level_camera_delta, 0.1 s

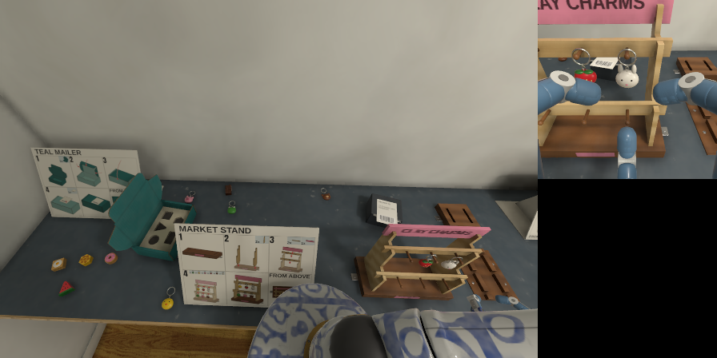R 526 620 158, 3 17 98, 86 50 -12, 48, tips 0 -32 132, 28 16 132, -27 15 133. Base. Head 2 48. Camera 1608, 0 74 67, 100 0 0

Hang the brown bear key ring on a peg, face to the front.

R499492509496498494499i500499500m500500500 B500500500
